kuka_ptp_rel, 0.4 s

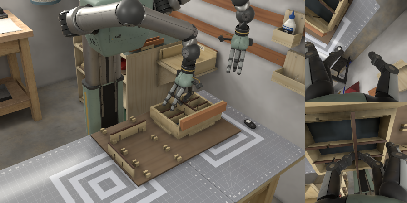R joints 113 -7 -115 91 -67 22 -83, 470 64 105, 1 -10 -100, -1 -100 10, 0, tips 0 -9 144, 23 79 145, 0 8 146, -23 86 142. L joints 136 48 -131 103 -79 27 80, 515 341 230, 0 1 -100, -55 84 0, 63, tips 0 42 145, 23 -100 131, 0 -39 147, -23 -103 129. Torso joints 847. Base. Camera 1341 -826 890, -65 54 -54, 62 79 4

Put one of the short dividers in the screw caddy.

R: PTP_REL {A1 -0.24, A2 -0.07, A3 -0.13, A4 -0.03, A5 0.11, A6 -0.22, A7 0.05}
L: GRIP(63.8)
